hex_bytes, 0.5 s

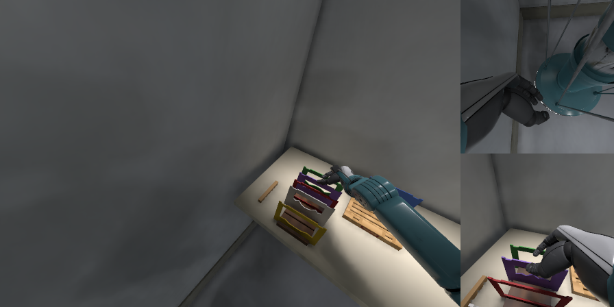R 345 497 424, -39 80 46, 75 -2 67, 10, tips 15 29 125, 15 65 125, 7 43 74. L -243 813 -102, 20 75 -63, -25 -58 -77, 26, tips 15 -26 125, 22 -67 125, 4 -67 125. Base. Camera 1424, 0 66 75, 100 0 0

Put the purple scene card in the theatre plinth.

79182B8A28118017EAFAA8038567F38017CE801800800800800800800800800800BBC800800800800800800800800800800800800
